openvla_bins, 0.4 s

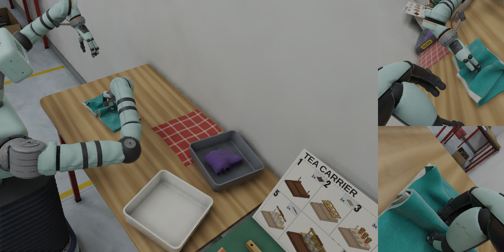R -350 -75 1416, -10 73 68, -64 -57 52, 10, tips 13 29 102, 18 52 104, 3 53 104. L -441 -325 1411, -3 76 65, -82 -39 43, 50, tips 13 -8 104, 18 -71 106, 3 -71 105. Base. Camera 1784, 10 -72 -68

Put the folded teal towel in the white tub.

134 102 91 128 128 128 0 128 129 128 128 127 129 128 126 128 128 128 128 128 128 128 160 128 128 128 128 128 128 128 128 128 128 128 128
